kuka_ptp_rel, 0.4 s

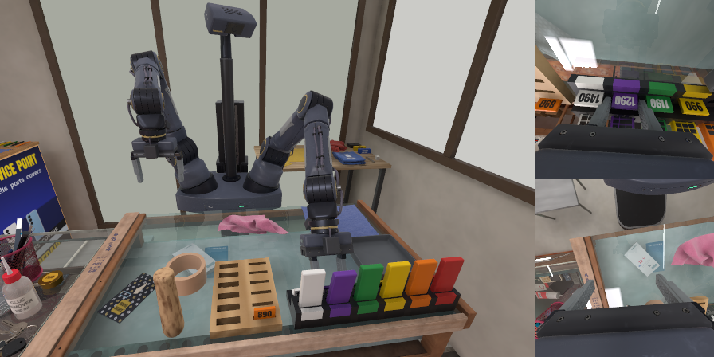R joints -51 10 -39 103 -14 74 17, 387 -182 1101, 0 0 -100, 0 100 0, 110. L joints 4 46 1 74 -39 27 23, 701 263 960, 57 3 -82, -6 100 0, 48. Torso joints 532. Base. Camera 1100 83 1405, -91 8 -40, 8 100 2

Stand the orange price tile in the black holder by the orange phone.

R: PTP_REL {A1 -0.03, A2 -0.06, A3 0.00, A4 0.04, A5 -0.03, A6 0.00, A7 0.04}
L: PTP_REL {A1 -0.67, A2 -2.67, A3 -0.12, A4 2.29, A5 0.12, A6 0.58, A7 0.30}
